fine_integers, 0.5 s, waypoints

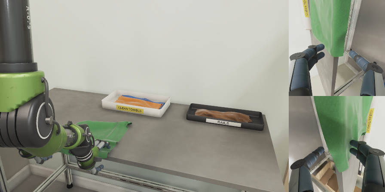R 406 -161 -22, 84 1 -54, 54 1 84, 65, tips 0 -42 145, 12 41 147, -12 41 147. L 358 50 8, 84 2 -55, -55 0 -84, 62, tips 0 40 145, 12 -39 147, -12 -39 146. Base. Camera -300 -603 566, 87 32 -37, 35 -94 0
40642,-16145,-2166,16137,16268,8819,6535,0,-4177,14547,1151,4065,14655,-1152,4070,14666,35830,5017,828,-16269,16065,-8670,6250,0,4035,14524,1152,-3925,14660,-1152,-3924,14642,0,0,0

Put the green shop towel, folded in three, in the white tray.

40238,-16412,-2060,16150,16262,8802,4807,0,-4205,14548,1152,3226,14611,-1152,3237,14617,36216,4714,-803,-15952,15755,-8963,5281,0,3598,14527,1151,-3536,14663,-1152,-3535,14645,-5,0,0
